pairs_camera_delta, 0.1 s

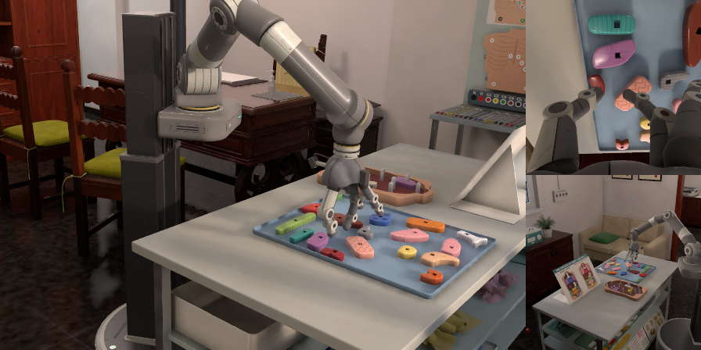R 186 119 1436, -4 94 33, 70 -21 68, 33, tips 0 -30 176, 30 122 159, 0 27 178, -30 124 158. Base. Camera 1450, 4 -95 -31

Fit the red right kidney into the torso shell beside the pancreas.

position x=-15 y=+20 z=-20 rotation rx=-0.9 ry=-4.1 rz=-1.7 grip=+1 thumb thumb_x=+0 thumb_y=+0 thumb_z=+0 index index_x=+0 index_y=+2 index_z=-2 middle middle_x=+0 middle_y=+0 middle_z=+0 ring ring_x=+0 ring_y=+2 ring_z=-1 | base forward=+0 left=+0 turn_left=+0.0
